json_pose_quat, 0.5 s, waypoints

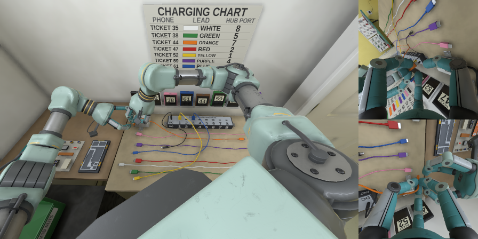R 508 -94 141, 25 38 -89, 86 34 39, 0, tips 0 -8 146, 7 4 146, -7 4 147. L 523 -69 112, -44 -65 -62, 35 51 -79, 24, tips 0 20 133, 17 -10 132, -17 -9 132. Base. Head -33 50. Camera 92 -43 598, 54 -35 -77, -54 -84 0
{"right": {"position": [0.508, -0.094, 0.141], "rotation": [0.006, 0.525, 0.818, 0.233], "gripper": 0.000, "thumb": [0.000, -0.008, 0.146], "index": [0.007, 0.004, 0.146], "middle": [-0.007, 0.004, 0.147]}, "left": {"position": [0.523, -0.069, 0.112], "rotation": [0.128, -0.263, -0.860, 0.418], "gripper": 0.024, "thumb": [0.000, 0.020, 0.133], "index": [0.017, -0.010, 0.132], "middle": [-0.017, -0.009, 0.132]}, "base": [0.000, 0.000, 0.000], "head": [-0.575, 0.873]}

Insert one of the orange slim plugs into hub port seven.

{"right": {"position": [0.460, -0.223, 0.161], "rotation": [0.006, 0.752, 0.641, 0.154], "thumb": [0.000, 0.003, 0.141], "index": [-0.005, -0.003, 0.138], "middle": [0.006, -0.004, 0.139]}, "left": {"position": [0.538, -0.052, 0.110], "rotation": [0.112, -0.303, -0.872, 0.368], "gripper": 0.023, "middle": [-0.018, -0.009, 0.132]}, "head": [-0.574, 0.873]}
